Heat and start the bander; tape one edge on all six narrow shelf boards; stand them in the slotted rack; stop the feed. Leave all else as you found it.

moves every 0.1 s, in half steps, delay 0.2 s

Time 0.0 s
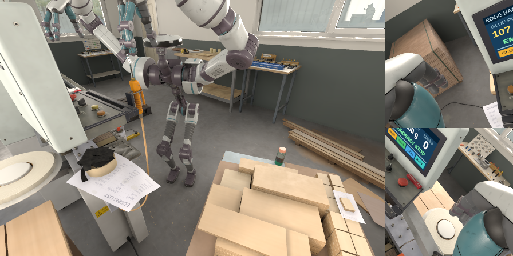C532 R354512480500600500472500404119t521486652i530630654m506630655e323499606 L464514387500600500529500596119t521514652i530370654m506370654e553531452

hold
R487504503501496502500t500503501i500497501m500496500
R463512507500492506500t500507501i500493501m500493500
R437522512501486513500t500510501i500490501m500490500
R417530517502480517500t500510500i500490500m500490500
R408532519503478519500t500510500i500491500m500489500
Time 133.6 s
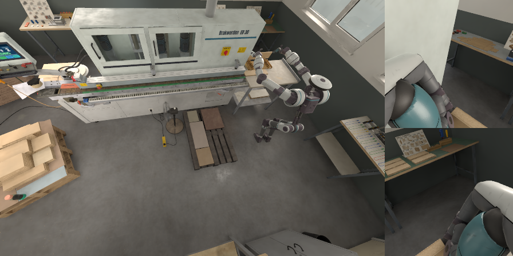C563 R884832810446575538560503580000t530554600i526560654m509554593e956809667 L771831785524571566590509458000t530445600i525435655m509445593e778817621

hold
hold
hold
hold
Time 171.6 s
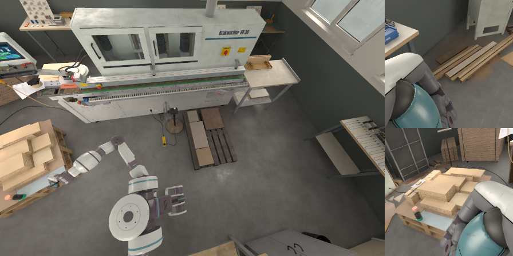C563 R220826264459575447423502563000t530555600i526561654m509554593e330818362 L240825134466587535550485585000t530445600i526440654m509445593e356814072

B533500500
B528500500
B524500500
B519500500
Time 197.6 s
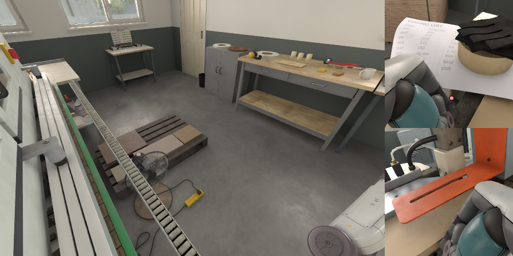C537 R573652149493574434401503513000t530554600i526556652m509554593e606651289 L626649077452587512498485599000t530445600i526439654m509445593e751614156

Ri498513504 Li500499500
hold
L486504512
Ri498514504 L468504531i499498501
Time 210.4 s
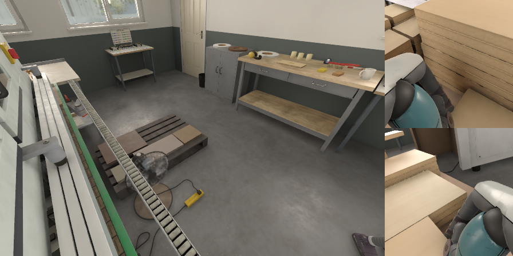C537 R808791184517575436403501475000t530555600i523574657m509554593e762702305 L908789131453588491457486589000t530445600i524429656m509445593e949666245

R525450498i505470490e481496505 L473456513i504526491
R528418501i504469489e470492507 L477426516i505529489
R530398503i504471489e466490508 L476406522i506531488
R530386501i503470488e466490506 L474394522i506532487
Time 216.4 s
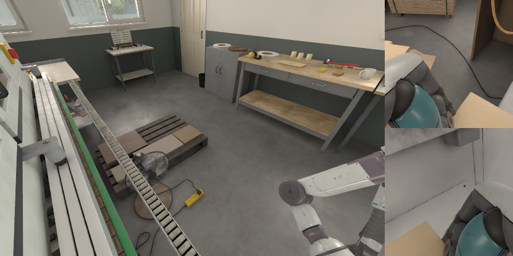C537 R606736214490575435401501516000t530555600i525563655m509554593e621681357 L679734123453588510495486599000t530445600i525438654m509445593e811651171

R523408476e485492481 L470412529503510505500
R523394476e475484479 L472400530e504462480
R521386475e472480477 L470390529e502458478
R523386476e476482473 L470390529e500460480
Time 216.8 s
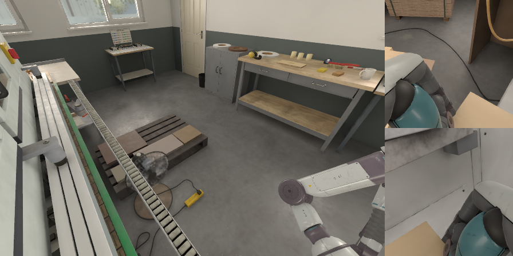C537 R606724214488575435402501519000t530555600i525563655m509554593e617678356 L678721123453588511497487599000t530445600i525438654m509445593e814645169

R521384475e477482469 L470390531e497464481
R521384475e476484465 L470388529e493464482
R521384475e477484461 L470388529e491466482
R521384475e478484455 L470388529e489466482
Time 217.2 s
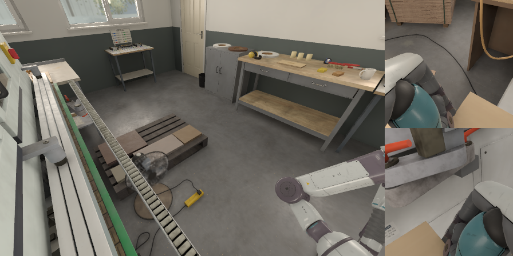C537 R606701213488575435402501519000t530555600i525563655m509554593e612673353 L678699122453588510497487599000t530445600i525437655m509445593e816636165

R521384475e476482451 L470388529e487466483
R520386477e477480447 L470388529e483468483
R519386475i507465481e476480443 L470388529e479468482
R517386475498492498500e477478439 L470388529e475470481
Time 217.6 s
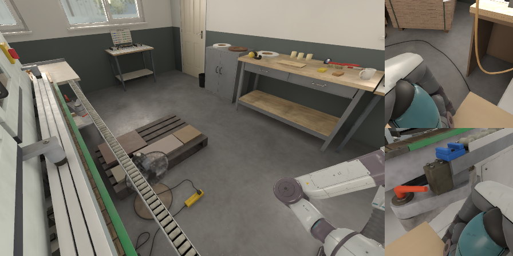C537 R605677212488575435402501519000t530555600i525563655m509554593e606668347 L677675122453588510497487599000t530445600i525436655m509445593e816628162

R511386472e475474435 L469388527504506503500e469470480
R504390466498492498500i507464482e475468435 L463392524504504503500e461472479
R486404453498490500500e477466435 L445406510e441478477
R466424439e481468440 L426426495504506503500i507538480e421486475
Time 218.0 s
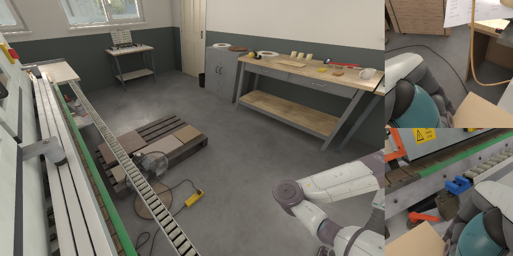C537 R603654211489575435402502518000t530555600i525565655m509554593e600662337 L676652121453588510497486599000t530445600i525436655m509445593e813620158

R447460425e487478449 L404462479e403498476
R436488417e492486454 L390492468i507538479e392506480
R430506414e497492459 L385510463502506502500e389510486
R432510414e498492457 L385512463e388508490
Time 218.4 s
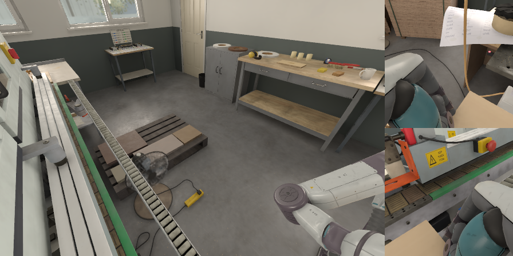C537 R591642202490575435401501517000t530555600i525566655m509554593e596655329 L665640114453587511496485599000t530445600i525436655m509445593e798618154

R434510415i508463481e500492453 L387510463e387504494
R434512415e501492449 L387512463e387502498
R435514413e504490446 L387514459e386498504
R437516413496494499500e506492444 L392518458e387496508
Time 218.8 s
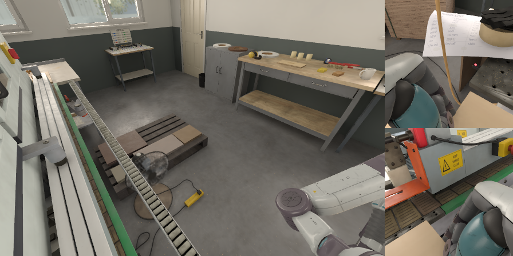C537 R573644189490576435401502517000t530555600i525565655m509554593e595653321 L647642100453588512496485599000t530445600i525437655m509445593e777618153

R446518419e508492447 L401520462i507536480e396496512
R456520429e507496452 L414520470e406496513
R472520444i507465481 L430520481e426498513
R485520459i507465481 L449518491i507533481
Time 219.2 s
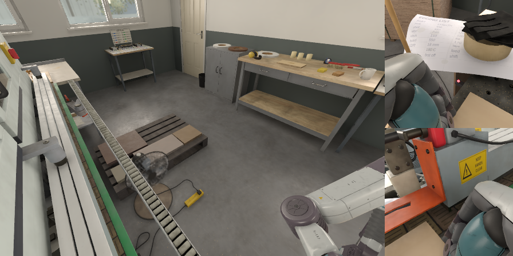C537 R556648176491576435401502516000t530555600i525563655m509554593e595650312 L630646086453588512496484599000t530445600i526440654m509445593e757617154

R494514479 L484508485i506532482
R497506495i507468482 L514498476
R500498502i506474485 L523472484i505526484
R499498504i505479487 L520450504i505523485
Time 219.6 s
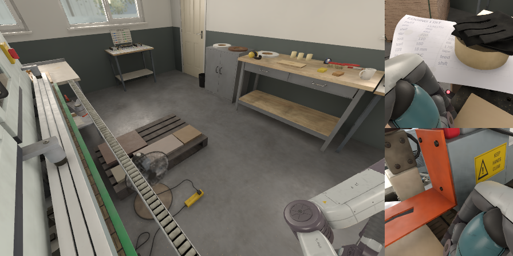C537 R549652172492575434401502515000t530554600i527551650m509554593e596650311 L626650079453587512497484599000t529447600i527448651m509445593e753617155

Rt500503499 L509458548t500498499i501506497e534490490
Rt500503499i504483490 L500484591i498487507
R500500500t500502500i503486491 L493502615i498490505
Ri502492495 L487504618i499493503
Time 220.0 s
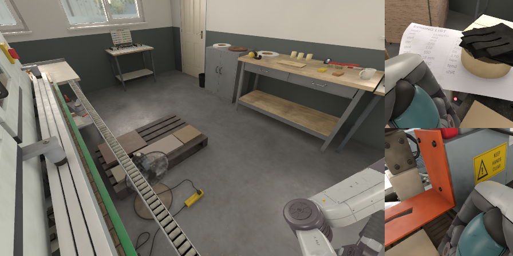C537 R549652172492575434401502514000t530551601i529545647m509554593e596650312 L629642084452587512498485599000t529449601i528454648m509445593e759616154

Ri501498498 L479514616t501498499i499495502e509520504
Ri499505502 L472526609e497520506
Ri499509505 L465534579e480520509
Rt500501499i498509504 L457538545e466518510
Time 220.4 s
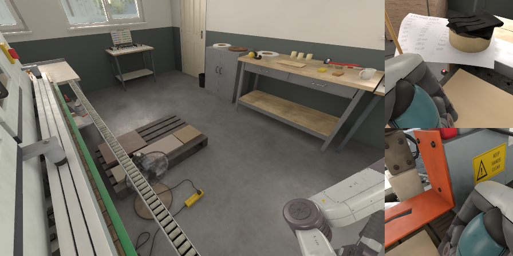C537 R549651172492574434401502514000t530552601i529546647m509554593e596650312 L626644108451587512498486599000t530447600i526441653m509445593e762621154

Rt500501499i498506502 L447526501e447506511
Ri498503500 L437512468e431494512
Rt500502499 L438502452e429482511
Ri499502501 L445504455
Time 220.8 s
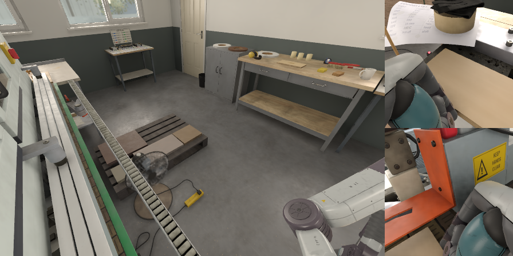C537 R549652172492575434401502514000t530553601i526558653m509554593e596650312 L617650114452587513498485599000t530446600i526441653m509445593e753622157

Ri499503501 L467502468
R504502503 L485502481i499494502
R522502522i499500500 L498502489i499494502
R547500535e497512540 L506502491t500498499
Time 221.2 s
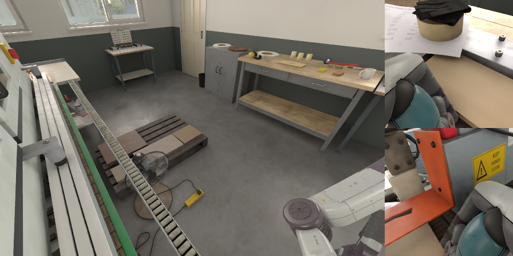C537 R549651172492574434401502514000t530554600i526561654m509554593e596650312 L608650107452587513499484599000t530447600i527445652m509445593e744620158

R559498509e504510511 L509502485
R563500467i500499500e514508466 L514504478i499493502
R557504421e522504425 L533504455i499492502
R547510401e527500407 L555506431
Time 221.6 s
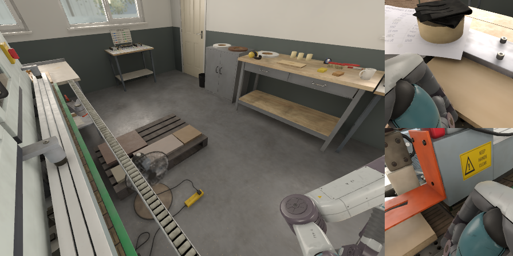C537 R558651176492574433401502514000t530554600i526561654m509554593e597653313 L609650106452587513499485599000t530447600i526443653m509445593e745620158

R544506392e532496400 L570502417
R545504400500500500500e533492406 L574500416
R533502429i500499500e524494435 L577500421i498492503
R519502463e514496466 L570500429i498491503
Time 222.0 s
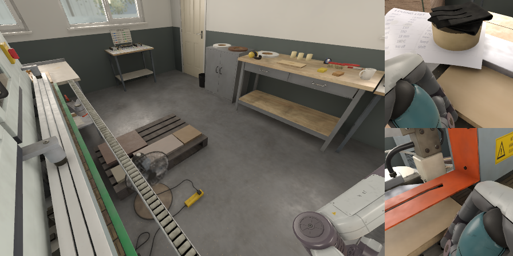C537 R569652156493574434401502514000t530554600i526560654m509554593e603652294 L620650093452587513499485599000t530447600i526442653m509445593e753619155

R504500487 L527502440i499493502
Ri499504501 L483504450
Ri499504501 L469506470
Li500501500
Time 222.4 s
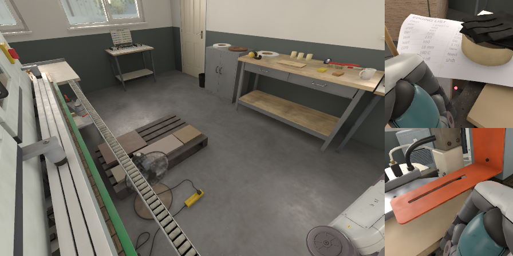C537 R573652149492575434401502514000t529554600i526557653m509554593e605651289 L630649080452587513499484599000t530445600i525434655m509445593e754617155

hold
Li501505499
R494502497i499505502 L498504500i501505498
Ri499506502 Li500503499
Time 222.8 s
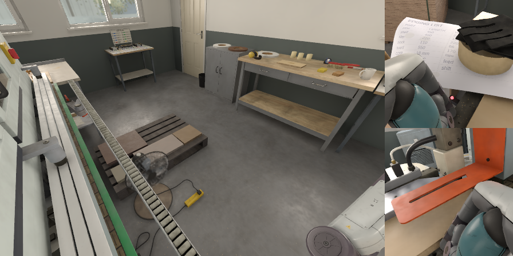C537 R573652149493575434401502514000t529553600i526557653m509554593e605651289 L627649077452587513499485599000t530445600i525434655m509445593e752617155

Ri499507502 L488502512i500503499
L470502529i500501500
Ri499508503 L452502550e479498504
Ri499508503 L442502563
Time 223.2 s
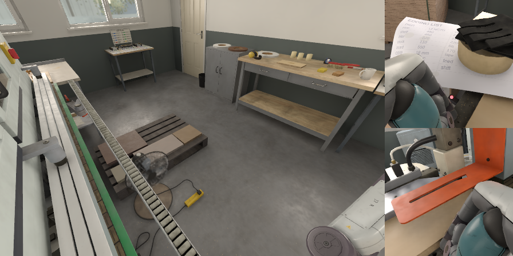C537 R573652149492574434401502514000t530554600i526557652m509554593e605651289 L625650079452587513499485599000t530445600i526440654m509445593e750617156

L436504572
Ri499508502 L429506577i501504499
L427508578i501505499
Ri499506502 L429508579i501506498e455502514
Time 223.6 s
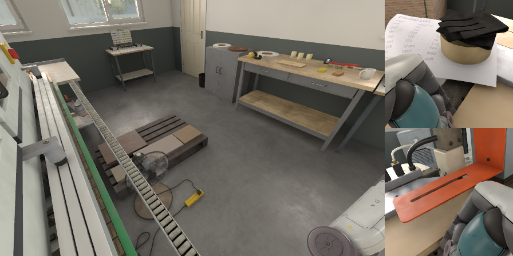C537 R574652149492575434401502514000t530554600i526558653m509554593e605651289 L616649091452587512498485599000t530445600i525434655m509445593e745618157

Ri499508503 L431508575i501507498
L435508569
Ri499507502 L463506560i501508498
Ri499508502 L505500550i502510497
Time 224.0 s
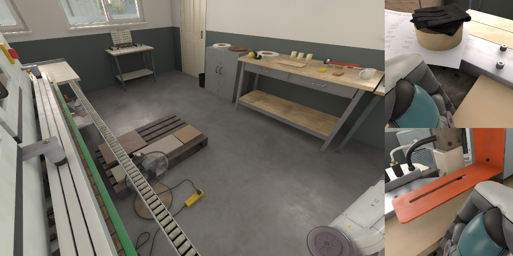C537 R573652149492574434401502514000t530554600i526558653m509554593e605652289 L603649105452587512498485599000t530445600i525434656m509445593e736618160

Ri499507502 L549494543i502511497e560510481
L580484543i501504499e588510475
R505498505i498510503 L596484542i500499500e600510476
R520492524 L603484539i499497501e604510478
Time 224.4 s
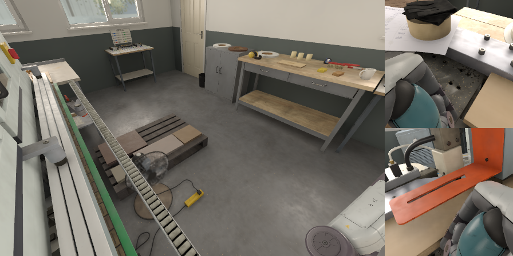C537 R573652150492574434401502514000t530554600i526557652m509554593e605652289 L605648116452587512498486599000t530445600i527443653m509445593e746621158

R538488550i499507502 L606484532e605506482
R552480570i500497500 L608482530e604500486
R560474584i501492498 L609478526e605494491
R563478589 L612478522e605492495
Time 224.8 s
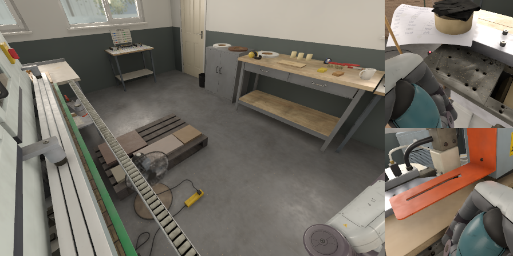C537 R578650155492574433401502514000t530554600i525567655m509554593e604654296 L627645124452587512498486599000t530445600i526441653m509445593e768622154

R561480590i501497499 L610478520502500498500e602490498
R559482590 L609474518502498498500e597486501
R557478590502498498500 L607464515502496498500e597476503
R553468591502496498500i500499500 L605458513502494498500
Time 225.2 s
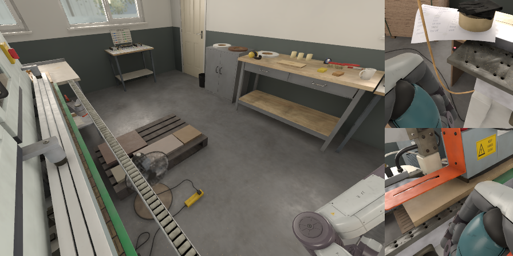C537 R591645173492574433401502514000t530554600i526559653m509554593e602658307 L649640129451587511498486599000t530445600i526440653m509445593e789621154

R545454587502494500500e483492550 L604452511502492498500
R536438582502490500500i499500500e476478544 L601446506502490498500
R522422571502484498500e471468537 L597440501502488498500
R510412559502480498500e468460531 L595438501500488498500
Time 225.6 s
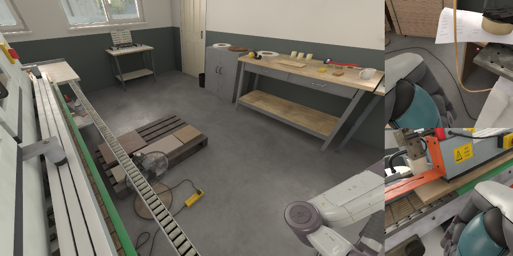C537 R602637191494574433401502511000t530554600i526560654m509554593e599657317 L670631131451587509493485599000t530445600i526440653m509445593e807615155

R497402548502478500500e467452525 L593438501500486498500
R493400539502478500500e468448519 L593436501500486498500
R490412531500482498500e474454511 L593436501502486498500
R492432523500486498500 L591438500502488498500
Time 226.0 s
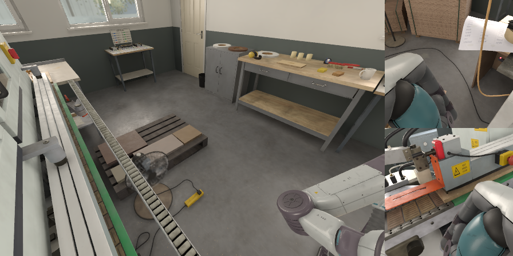C537 R604619202503574433400502498000t530554600i526560654m509554593e592648322 L689619132450587505483485597000t530445600i526440653m509445593e822607159

R496458513500490500500 L579446500502490498500
R497482506 L563458499500492498500
L541474499500494498500
L518488499
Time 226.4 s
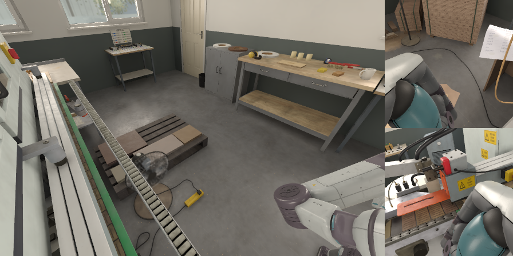C537 R603607206509574434401502488000t530554600i526560654m509554593e590643323 L706607132450587501475485596000t530445600i526440653m509445593e834601163

hold
R500500500 L498500498500500500500
hold
hold
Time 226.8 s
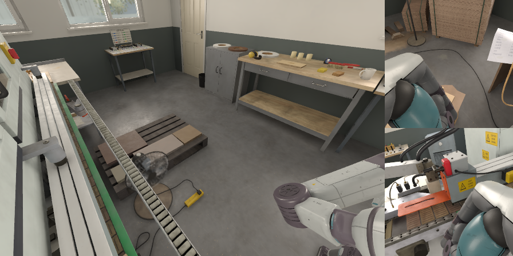C537 R603607206509574434401502488000t530554600i526560654m509554593e590643324 L710605132451587500474485595000t530445600i526440653m509445593e835600164

Re489480514
Re476456530
Re470440539
Re472436542
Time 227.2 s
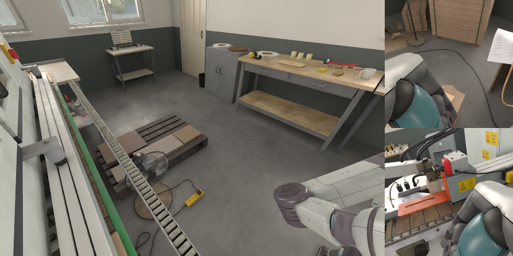C537 R603607206509574434401502489000t530554600i526560654m509554593e587639326 L710605131450587500474485595000t530445600i526440653m509445593e835600164

Re474434540
Re477434538
Re479436535
Re482436533
